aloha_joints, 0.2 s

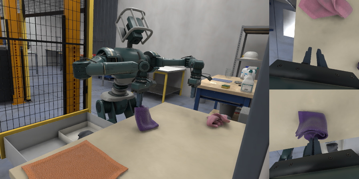R joints 83 53 -79 119 -91 97 -129, 395 -206 275, 0 0 -100, 24 -97 0, 3. L joints 97 48 -94 101 -85 91 -115, 469 219 289, 0 1 -100, 21 -98 -1, 18. Torso joints 377. Base. Camera 1024 -820 568, -72 65 -24, 66 75 8
[1.691, 0.829, -1.638, 1.756, -1.491, 1.587, -2.008, 0.16, 1.449, 0.931, -1.373, 2.070, -1.587, 1.696, -2.254, 0.03, 0.377, 0.000, 0.000, 0.000]

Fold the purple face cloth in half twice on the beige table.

[1.691, 0.829, -1.638, 1.756, -1.491, 1.586, -2.008, 0.16, 1.497, 0.905, -1.341, 2.044, -1.534, 1.748, -2.240, 0.00, 0.377, 0.000, 0.000, 0.000]
